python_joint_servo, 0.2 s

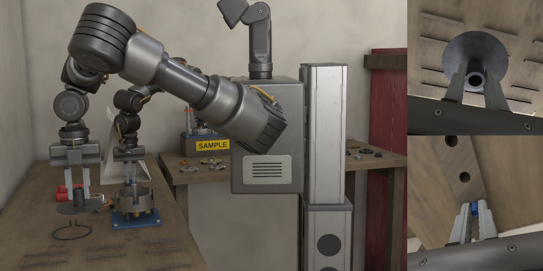R joints 111 44 -126 106 -67 9 -132, 504 -354 854, 0 0 -100, 98 19 -1, 11. L joints 126 31 -120 114 -69 24 94, 486 241 982, 0 0 -100, -96 -27 0, 25. Torso joints 653. Base. Camera 113 1276 1293, 7 -98 -17, -100 -7 -3
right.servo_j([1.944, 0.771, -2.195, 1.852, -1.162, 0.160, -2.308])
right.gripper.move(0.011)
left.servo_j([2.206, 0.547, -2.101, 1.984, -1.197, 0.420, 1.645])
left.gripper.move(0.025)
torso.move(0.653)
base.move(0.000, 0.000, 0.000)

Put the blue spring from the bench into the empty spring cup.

right.servo_j([1.951, 0.774, -2.194, 1.856, -1.166, 0.163, -2.307])
right.gripper.move(0.000)
left.servo_j([2.208, 0.548, -2.100, 1.985, -1.198, 0.421, 1.645])
left.gripper.move(0.000)
base.move(0.000, 0.000, -0.001)
